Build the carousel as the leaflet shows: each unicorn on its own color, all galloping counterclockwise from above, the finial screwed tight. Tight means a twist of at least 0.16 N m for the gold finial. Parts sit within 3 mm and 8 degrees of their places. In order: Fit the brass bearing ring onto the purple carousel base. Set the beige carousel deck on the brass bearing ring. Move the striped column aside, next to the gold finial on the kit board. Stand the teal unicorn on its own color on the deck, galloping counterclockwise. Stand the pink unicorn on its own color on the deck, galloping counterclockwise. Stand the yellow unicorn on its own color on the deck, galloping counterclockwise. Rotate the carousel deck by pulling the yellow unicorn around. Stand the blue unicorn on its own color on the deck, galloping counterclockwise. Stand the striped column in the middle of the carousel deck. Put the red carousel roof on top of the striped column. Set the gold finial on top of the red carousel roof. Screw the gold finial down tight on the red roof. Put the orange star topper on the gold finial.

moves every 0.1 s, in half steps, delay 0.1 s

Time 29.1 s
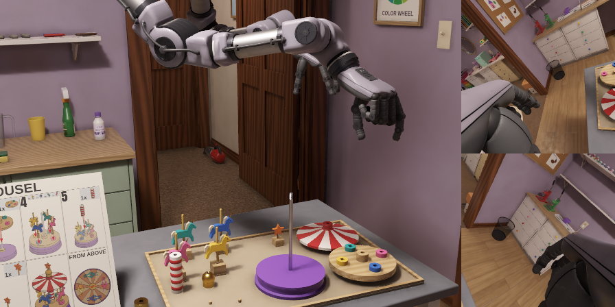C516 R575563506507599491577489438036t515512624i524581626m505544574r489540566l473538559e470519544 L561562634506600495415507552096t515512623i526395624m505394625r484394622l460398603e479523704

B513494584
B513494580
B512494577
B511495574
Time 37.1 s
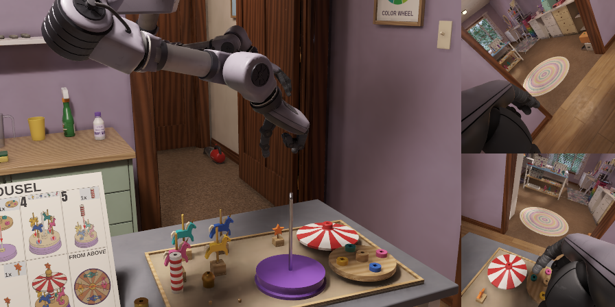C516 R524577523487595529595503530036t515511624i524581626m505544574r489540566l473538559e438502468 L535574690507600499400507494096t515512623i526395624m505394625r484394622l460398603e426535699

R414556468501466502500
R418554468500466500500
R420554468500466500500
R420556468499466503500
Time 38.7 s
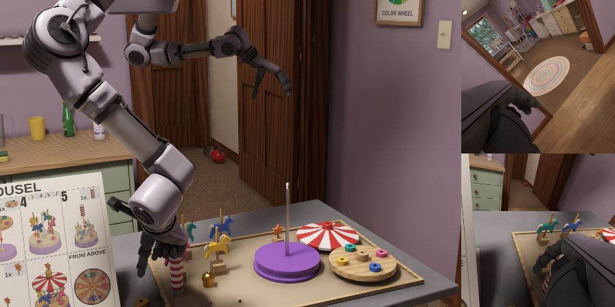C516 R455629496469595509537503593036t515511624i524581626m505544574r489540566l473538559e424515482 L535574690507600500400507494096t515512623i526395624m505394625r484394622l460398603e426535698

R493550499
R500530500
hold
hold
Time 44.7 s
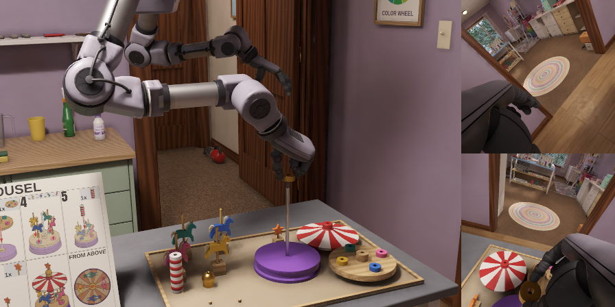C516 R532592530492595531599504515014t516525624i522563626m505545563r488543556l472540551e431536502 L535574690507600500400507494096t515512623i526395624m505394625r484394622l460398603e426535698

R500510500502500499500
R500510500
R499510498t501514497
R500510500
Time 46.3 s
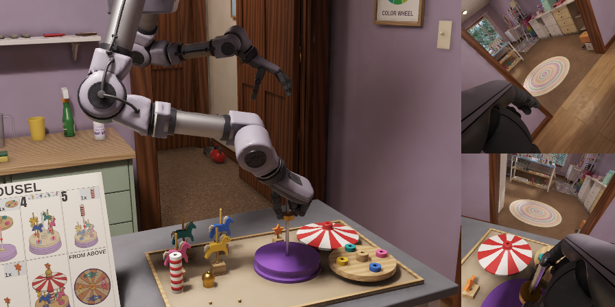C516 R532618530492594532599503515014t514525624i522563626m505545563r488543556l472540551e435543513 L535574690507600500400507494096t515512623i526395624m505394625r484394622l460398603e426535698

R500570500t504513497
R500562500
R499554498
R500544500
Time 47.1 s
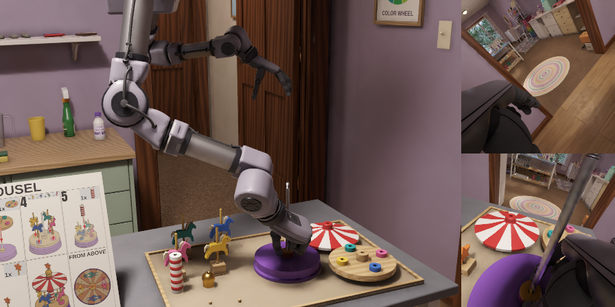C516 R532639530492594532599503515014t516525625i522563626m505545563r488543556l472540551e445548521 L535574690507600500400507494096t515512623i526395624m505394625r484394622l460398603e426535698

hold
R500500500t501510498i499490497
R500502500t500503499i499497499
Rt500499500i500501500
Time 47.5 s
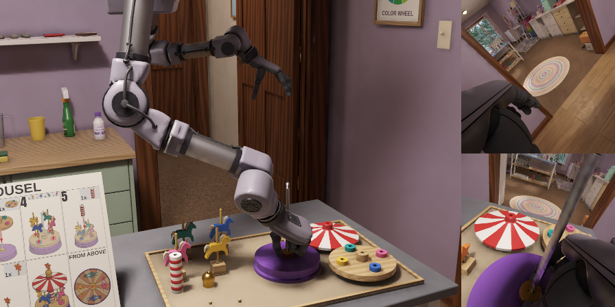C516 R532639530492594532599503515014t516525625i522563626m505545563r488543556l472540551e445549521 L535574690507600500400507494096t515512623i526395624m505394625r484394622l460398603e426535698

hold
Rt500499500i500501500
Rt500499500
Rt500497500i500503500
Rt500493500i501508500m500499503r500499503l500499502
Rt499489500i501510500m500499507r500498506l500499504
Rt499488500i501509500m500499507r500497507l500499504
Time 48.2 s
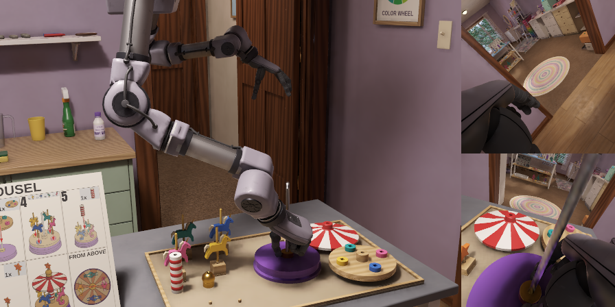C516 R532639530492594532599503515021t516521624i522569626m505544564r488542557l472540552e445549521 L535574690507600500400507494096t515512623i526395624m505394625r484394622l460398603e426535698

Rt499490499i501507499m500500506r500499506l500499505
R500498500t499496499i500502499m500500504r500500504l500499504
R500490500t499500500i500503500m500500503l500499503
R502480499t500503500i500501500
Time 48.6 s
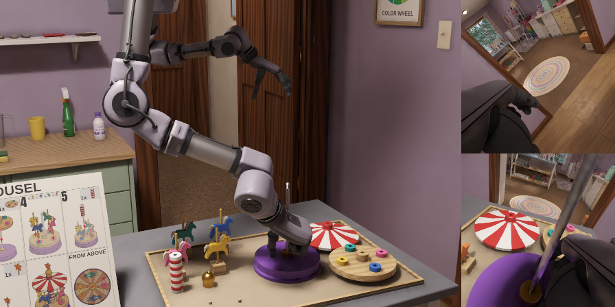C516 R532639530492594532599503515037t515509624i523578625m505543572r489540565l473538558e445549521 L535574690507600500400507494096t515512623i526395624m505394625r484394622l460398603e426535698

R499472498t500504501r500500501l500500501
R503458497500502500500
R507446490500504500500t500502500
R529446481500508500500
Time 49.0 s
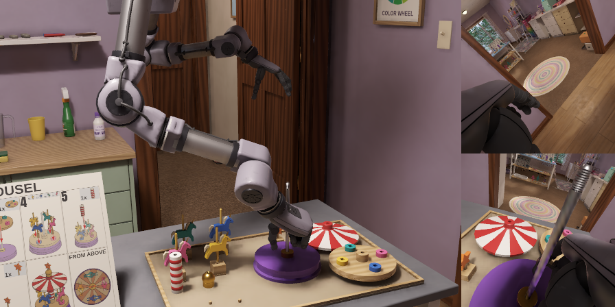C516 R532633529492594532599503514034t515512625i523579625m505543574r489540566l473538559e442547520 L535574690507600500400507494096t515512623i526395624m505394625r484394622l460398603e426535699

R557458470500512500500
R585472469500514500500
R597488477500516500500
R599498491500516500500
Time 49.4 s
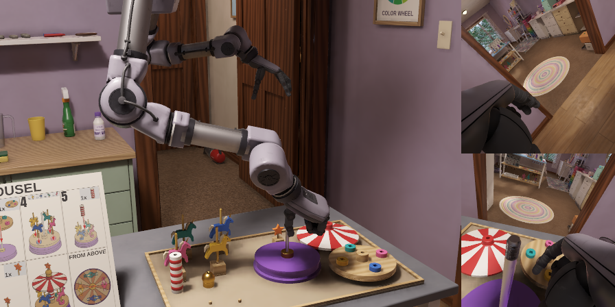C516 R543624524495595532600503506033t515513624i523579625m505543574r489540566l473538559e447547516 L535574690507600500400507494096t515512623i526395624m505394625r484394622l460398603e426535698

R604506498500516500500
R596514499498516501500
R585520500497516499500
R562528501497512499500
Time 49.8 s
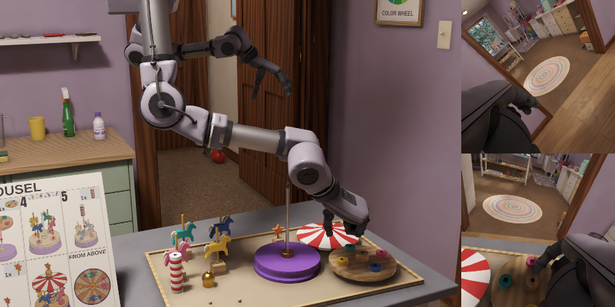C516 R564625522498594533600504494033t515513624i523579625m505543574r489540566l473538559e466550521 L535574690507600500400507494096t515512623i526395624m505394625r484394622l460398603e426535698

R534536503499508498500
R513530501
R503516501
R500504500498500501500
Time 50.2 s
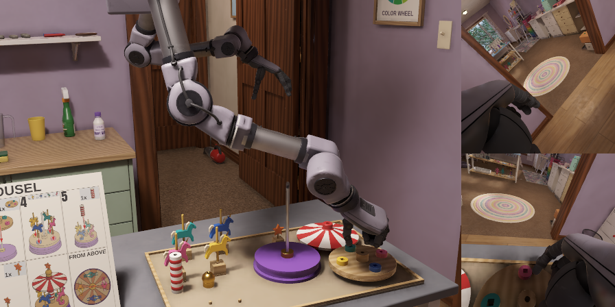C516 R574631522501594533599503488033t515513624i523579625m505543574r489540566l473538559e478549526 L535574690507600500400507494096t515512623i526395624m505394625r484394622l460398603e426535698

hold
hold
R500514500t500503500i500497500
R500528500t500505500i499496500
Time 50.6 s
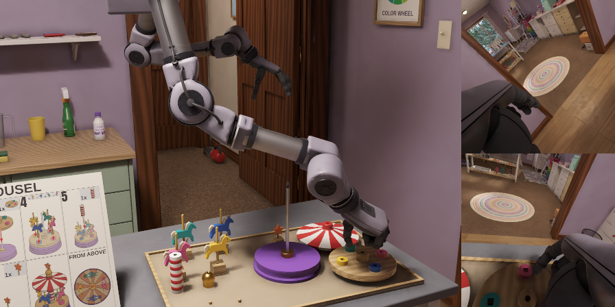C516 R574631522501595533599503488033t515513624i523579625m505543574r489540566l473538559e479549526 L535574690507600500400507494096t515512623i526395624m505394625r484394622l460398603e426535698

R500530500i499496500
R498526501t500504500i499496500
R499520498t500503500i499496500
R500512500t500503500i500496500
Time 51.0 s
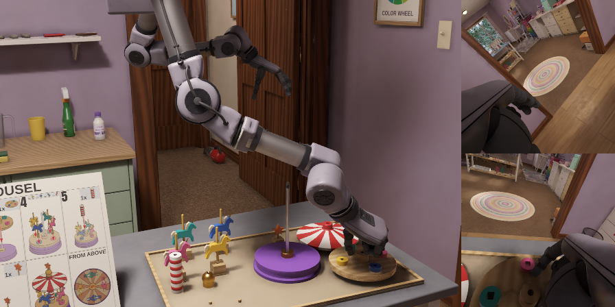C516 R574637523501595533599503488025t515518624i523574625m505543574r489540566l473538559e483549527 L535574690507600500400507494096t515512623i526395624m505394625r484394622l460398603e426535698

R502504499t500504500i500496500
R500502500t500504500i500496500
Rt500504500i500496500
Rt500504500i500496500
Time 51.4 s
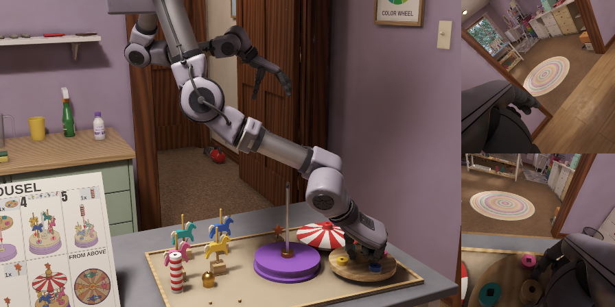C516 R574639523501595533599503488018t515523624i522569625m505543574r489540566l473538559e484548527 L535574690507600500400507494096t515512623i526395624m505394625r484394622l460398603e426535698

Rt500504500i500496500
Rt500499500i500496500
Ri500496500
Rt500504499i500498499
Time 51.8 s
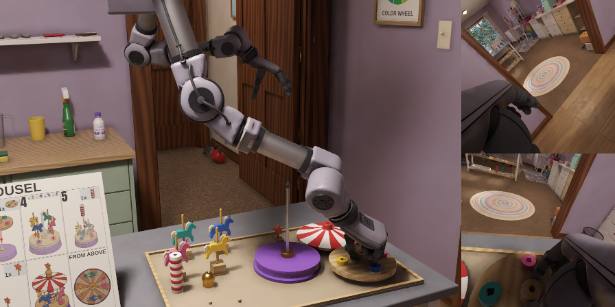C516 R574639522501595532599503488015t515524624i522564626m505543574r489540566l473538559e484548527 L535574690507600500400507494096t515512623i526395624m505394625r484394622l460398603e426535698

Rt501512498i499492497m500500498r500500498l500500498
Rt502518496i499486495m500500497r500500497
Rt502518495i499484494m500500497r500500497l500500497
Rt502518495i499483494m500500497r500500497
R500498500m500500497r500500497l500500498
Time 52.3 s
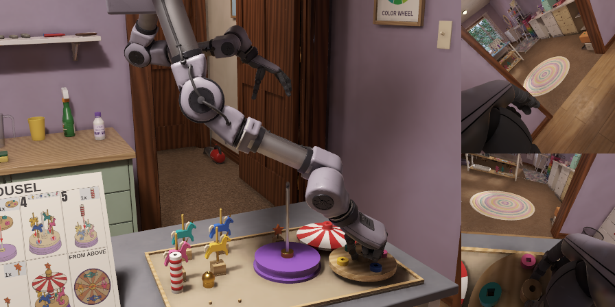C516 R573639522501595532599504488011t514527624i522563625m505543571r489540563l473538557e484548527 L535574690507600500400507494096t515512623i526395624m505394625r484394622l460398603e426535698

R500486500m500500497r500500497l500500498
R500472500m500500497r500500497l500500498
R500460500500494500500
R498450501500486500500t505517495m500500497r500501497l500501498
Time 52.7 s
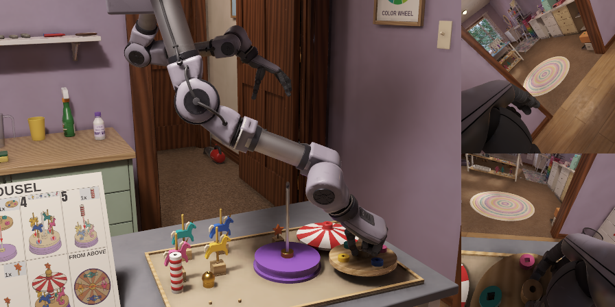C516 R573635523500595532599504488011t513527624i522563625m505543567r489540559l473538554e482549527 L535574690507600500400507494096t515512623i526395624m505394625r484394622l460398603e426535699

R496440500500476500500
R492436501500470500500
R486430502502466499500m500501498r500501499l500501498
R480426504503462501500
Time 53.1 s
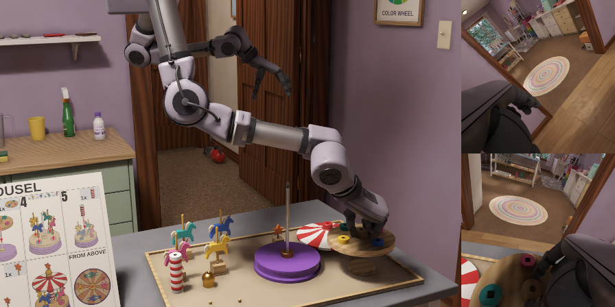C516 R572622523495595531600503507011t514527624i522563625m505544564r488541557l473539552e476549522 L535574690507600500400507494096t515512623i526395624m505394625r484394622l460398603e426535699

R477428503501462502500
R476428504500462500500
R472432506503464501500
R466430508503462501500
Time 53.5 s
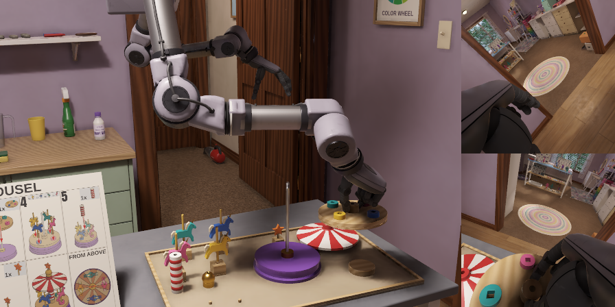C516 R566607524487595528594503534011t514527624i522563625m505544563r488542556l472540551e472547514 L535574690507600500400507494096t515512623i526395624m505394625r484394622l460398603e426535699

R466432508503462501500
R464434507501462502500
R459438507501464502500
R455440511503464501500
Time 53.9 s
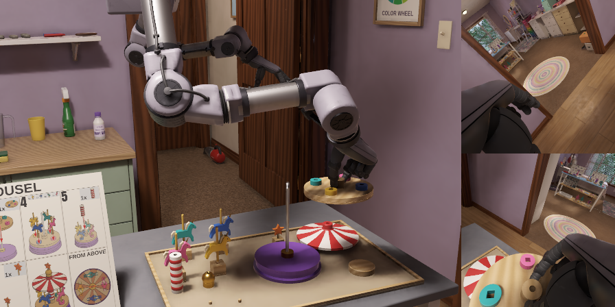C516 R558593525479595523582504558011t514527624i522563625m505544563r488542556l472540551e469543505 L535574690507600500400507494096t515512623i526395624m505394625r484394622l460398603e426535699

R448446512503462501500
R444456512501462502500
R434470514501462502500
R430488515501464502500
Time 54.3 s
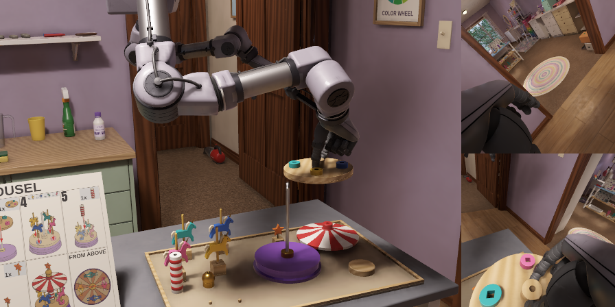C516 R547582528474595517563504578011t514527624i522563625m505544563r488542556l472540551e466539497 L535574690507600500400507494096t515512623i526395624m505394625r484394622l460398603e426535699

R435506516503466503500
R447520515503468503500
R466526508501476502500
R483526505500484500500
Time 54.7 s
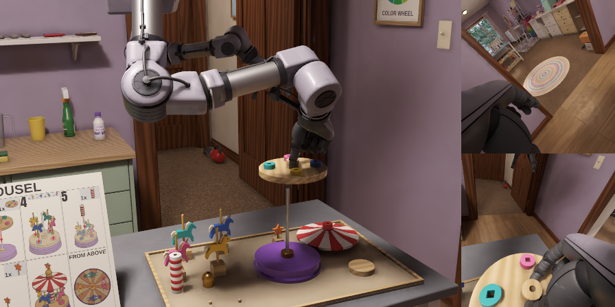C516 R534585531470595511542504590011t514527624i522563625m505544563r488542556l472540551e460538495 L535574690507600500400507494096t515512623i526395624m505394625r484394622l460398603e426535699

R493516503500492500500
R498504501
hold
Rt505517495m500501500r500501500l500501500
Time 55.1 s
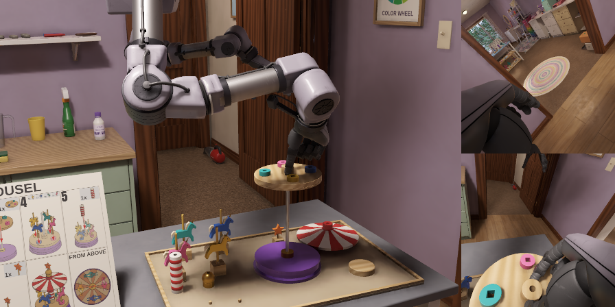C516 R532588531469595509538504593011t514527624i522563625m505544563r488542556l472540551e460540498 L535574690507600500400507494096t515512623i526395624m505394625r484394622l460398603e426535698

hold
R503502501499500503500
R503508501
R500510500
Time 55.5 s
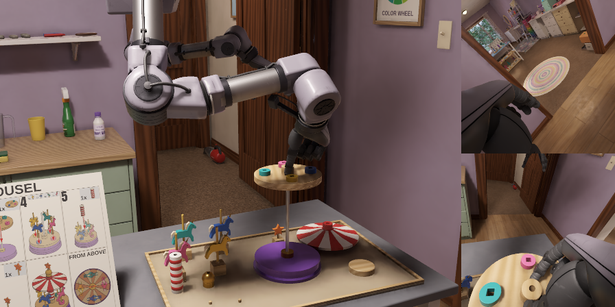C516 R532588531468594509538504593012t515527624i522563625m505545563r488543556l472540551e460540499 L535574690507600500400507494096t515512623i526395624m505394625r484394622l460398603e426535698

R499510498
R500510500
R503510501
R500510500
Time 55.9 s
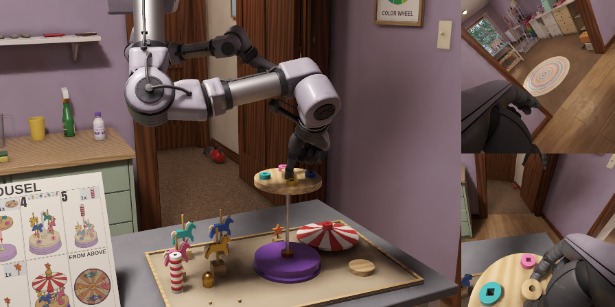C516 R532590531468594509538504593012t515527624i522563625m505545563r488543556l472540551e461541500 L535574690507600500400507494096t515512623i526395624m505394625r484394622l460398603e426535698

R500508500
R500504500
hold
hold
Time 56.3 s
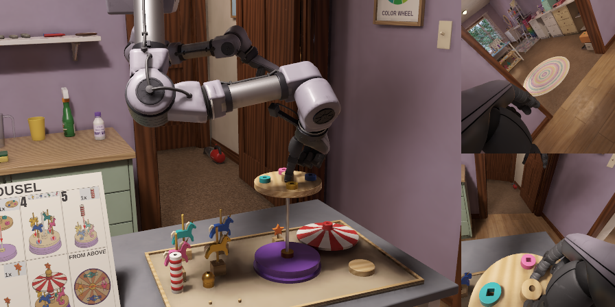C516 R532592531468594509538504593012t515527624i522563625m505545563r488543556l472540551e461542502 L535574690507600500400507494096t515512623i526395624m505394625r484394622l460398603e426535698

R500518500
R500538500
R500562500
R502578499
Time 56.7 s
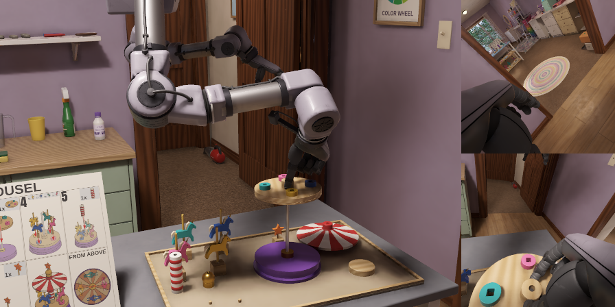C516 R532598531468594509538504593012t515527624i522563625m505545563r488543556l472540551e461543504 L535574690507600500400507494096t515512623i526395624m505394625r484394622l460398603e426535698

R500590500
R500592500
R500584500
R500576500
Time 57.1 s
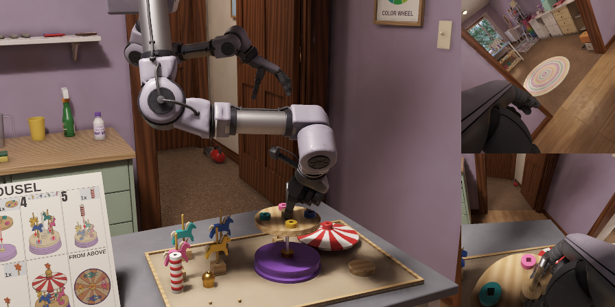C516 R532617531468594509538504593012t515527624i522563625m505545563r488543556l472540551e465547513 L535574690507600500400507494096t515512623i526395624m505394625r484394622l460398603e426535698

R502562499
R502548499
R500534500
R500524500
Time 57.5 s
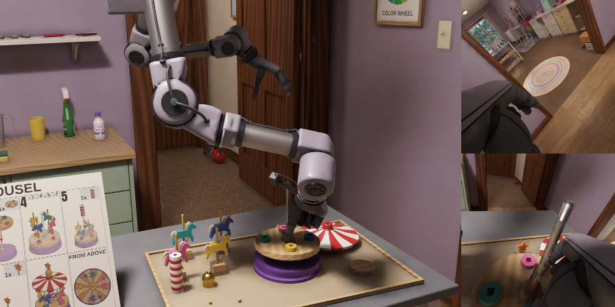C516 R532630531468594509538504593012t515527624i522563625m505545563r488543556l472540551e471549518 L535574690507600500400507494096t515512623i526395624m505394625r484394622l460398603e426535698

R499512498
hold
hold
R502502499t502513497i499487496
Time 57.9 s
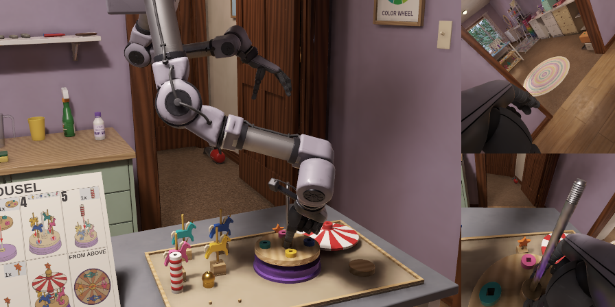C516 R532632531468594509538504593012t515527624i522563625m505545563r488543556l472540551e473549520 L535574690507600500400507494096t515512623i526395624m505394625r484394622l460398603e426535698

Rt501505499i500496499
Rt500499500i500501500
hold
Rt500499500
Ri500501500
R500494500t500497500i500503500
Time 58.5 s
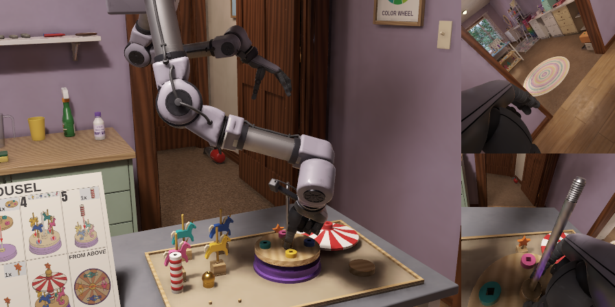C516 R532633531468594509538504593015t515525624i522565625m505545563r488543556l472540551e473549520 L535574690507600500400507494096t515512623i526395624m505394625r484394622l460398603e426535698

R500484500t500493500i501508500m500499503r500499503l500499502
R500474500t500491500i501510500m500498507r500499505l501498505
R498462501t500494500m500498507r500499505l501498506
R500444500m500500507r500499505l500499505
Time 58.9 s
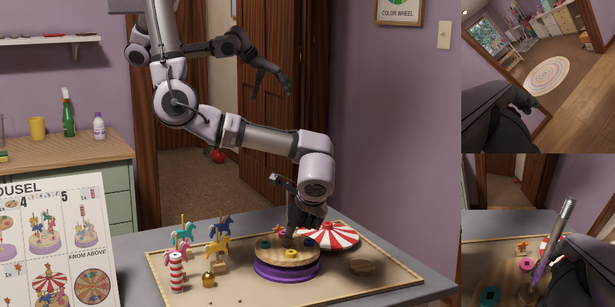C516 R532628531468594508538504593026t515518624i523574625m505544568r488542560l473539554e471549519 L535574690507600500400507494096t515512623i526395624m505394625r484394622l460398603e426535698

R500432500r500499504l500499504
R500438500m500500503r500499504
R497456499
R500476500m500500501r500499501
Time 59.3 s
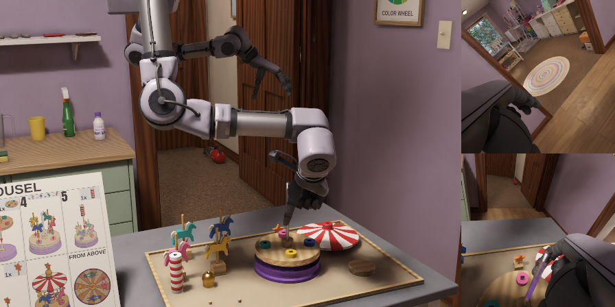C516 R532616531469595508538505593029t515516624i523576625m505543573r489541565l473537559e465548514 L535574690507600500400507494096t515512623i526395624m505394625r484394622l460398603e426535699

hold
hold
hold
hold
Rt500497500i500505501m500500504
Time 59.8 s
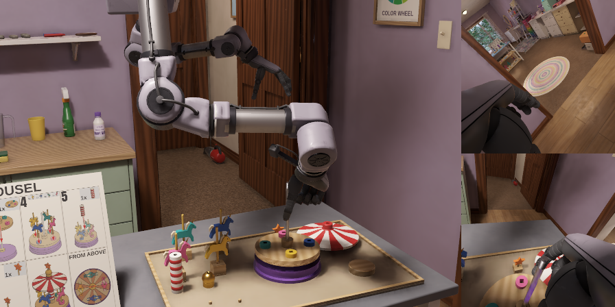C516 R532614531468594508538504593029t515516624i523576625m505544574r489540566l473537559e464547513 L535574690507600500400507494096t515512623i526395624m505394625r484394622l460398603e426535698

Rt500489501i501511502m500504522
Rt500479501i502521501m500526543
Rt500478499i502521499m500552544
Rt500483497i501515497m500555525
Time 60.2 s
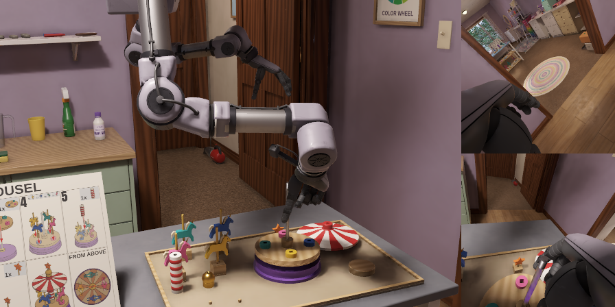C516 R532614531468594509538504593061t515500626i525595627m505557610r489540566l473537559e464547513 L535574690507600500400507494096t515512623i526395624m505394625r484394622l460398603e426535698

Ri501508498m500533506
Rm500516500
hold
hold
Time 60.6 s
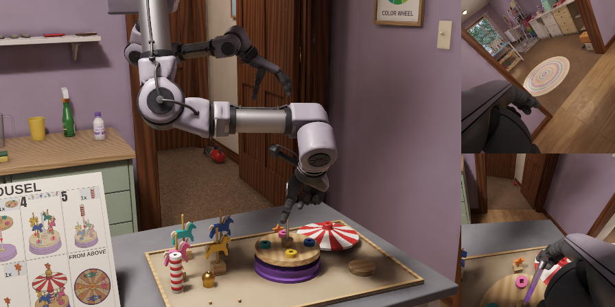C516 R532614531468594509538504593096t515488623i526605624m505604626r489540566l473537559e464547513 L535574690507600500400507494096t515512623i526395624m505394625r484394622l460398603e426535698

hold
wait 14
R497480503499502498500t500507502i499494502m500498500
R493456510498504496500t500511502i499491502m500495500
R480434515499506492500t500513501i499489501m500492500
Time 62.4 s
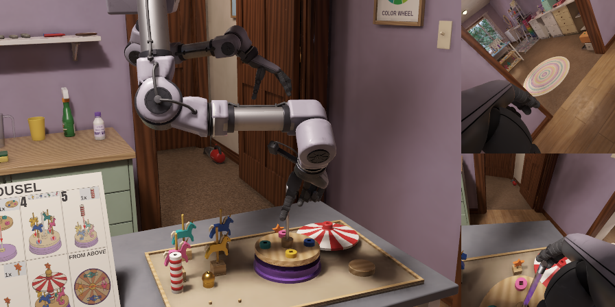C516 R532611531469595508539504592096t515491624i526603625m505605626r489540566l473537559e463547512 L535574690507600500400507494096t515512623i526395624m505394625r484394622l460398603e426535698

R463424521498508490500t500512500i499490500m500490500
R431442513498508490500t500510499i499491499m500489499
R408474499498508490500t500510500i499491500m500489500
R395502485498510490500t500508500i499491500m500490500
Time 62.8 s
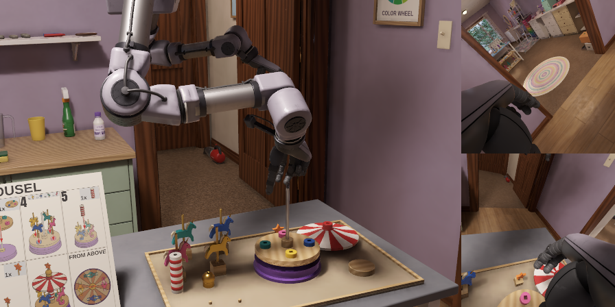C516 R522598534477597507544504590069t515507624i524588626m505592625r489540566l473537559e448542504 L535574690507600499400507494096t515512623i526395624m505394625r484394622l460398603e426535699

R395522474498510490500t500507500i500496500m500490500
R400534466497510488500i500496500m500495500
R403540460497510488500i500496500m500495500
R404542455495510489500t500503500i500497500m500498500
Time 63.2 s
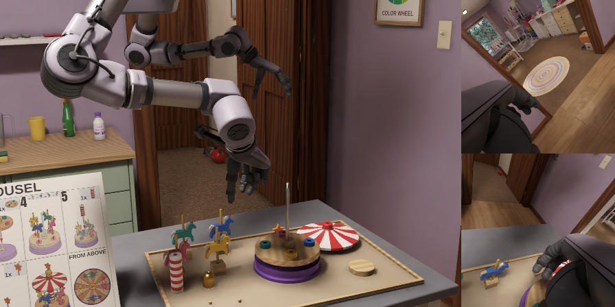C516 R500603528485599506551502586052t515514624i524581626m505582625r489540566l473537559e426525490 L535574690507600499400507494096t515512623i526395624m505394625r484394622l460398603e426535699

R406542450495510489500t500499500i500499500
R410542446495508489500t500502500i500498500m500498500
R417540441495508489500t500499500i500499500m500499500
R425536444495510489500
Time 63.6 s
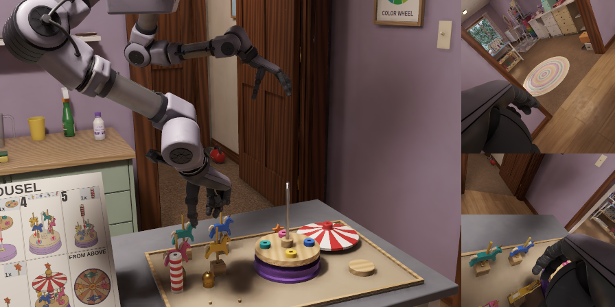C516 R480612517494600504557501582048t515516624i523578626m505579625r489540566l473537559e416508483 L535574690507600499400507494096t515512623i526395624m505394625r484394622l460398603e426535699

R435534448494508492500
R454534461496506495500
R475530478498504496500
R490518491
